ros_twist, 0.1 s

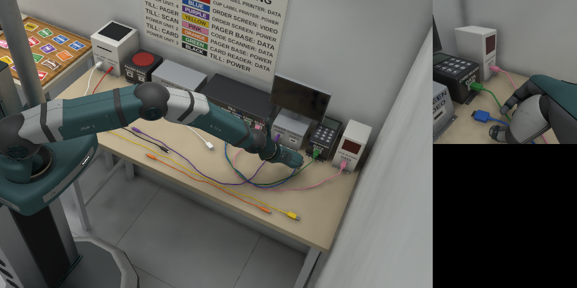R 651 530 903, -4 56 -82, 100 2 -4, 12, tips 15 27 124, 15 66 125, 6 44 73. Base. Camera 800 -482 2039, -26 62 -74, 89 45 6

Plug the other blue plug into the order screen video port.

twist: {linear: {x: 0.037, y: 0.002, z: -0.019}, angular: {x: 0.00, y: 0.00, z: 0.00}}
gripper: {position: 0.017}
thumb: {thumb_x: 0.000, thumb_y: 0.000, thumb_z: 0.000}
index: {index_x: 0.000, index_y: 0.000, index_z: 0.000}
middle: {middle_x: 0.000, middle_y: 0.000, middle_z: 0.000}
cmd_vel: {linear: {x: 0.000, y: 0.000}, angular: {z: 0.00}}
